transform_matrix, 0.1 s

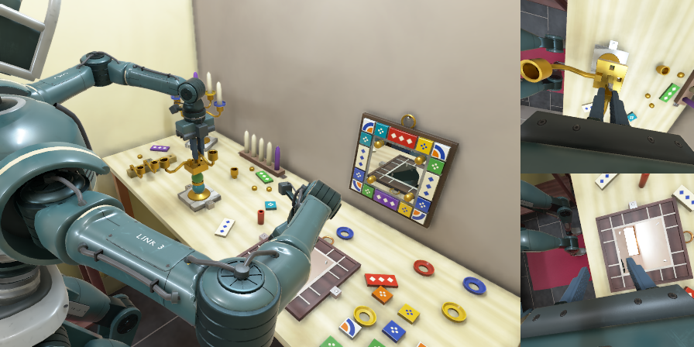R 417 -333 152, 0 42 -91, 100 0 0, 67. L 492 118 189, 0 2 -100, 100 0 0, 11. Base. Camera 2 -711 707, 57 63 -53, 74 -67 1
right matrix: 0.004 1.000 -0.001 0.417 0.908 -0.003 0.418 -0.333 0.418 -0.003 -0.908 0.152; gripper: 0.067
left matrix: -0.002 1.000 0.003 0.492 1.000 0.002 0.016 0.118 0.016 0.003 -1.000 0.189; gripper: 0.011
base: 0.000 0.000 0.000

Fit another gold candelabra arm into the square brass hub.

right matrix: 0.003 1.000 -0.001 0.417 0.908 -0.003 0.418 -0.333 0.418 -0.003 -0.908 0.152
left matrix: -0.002 1.000 0.004 0.492 1.000 0.002 0.013 0.118 0.013 0.004 -1.000 0.177; gripper: 0.000
